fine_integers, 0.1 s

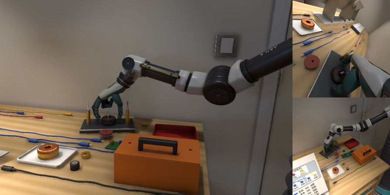R 568 -551 864, -1 0 -100, 100 -3 -1, 66, tips 15 6 124, 23 87 126, 6 87 125, -10 40 66, -21 39 60. Base. Camera 454 262 1138, -4 -97 -23, -100 3 3
56820,-55125,86403,-22485,-21835,58,6637,1522,595,12412,2349,8737,12578,619,8726,12542,-965,3999,6595,-2132,3902,5966,0,0,0

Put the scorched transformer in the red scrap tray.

56873,-55132,85676,-22513,-21850,59,6682,1535,562,12412,2346,8756,12577,614,8745,12545,-971,4008,6541,-2115,3903,5974,4,3,-2
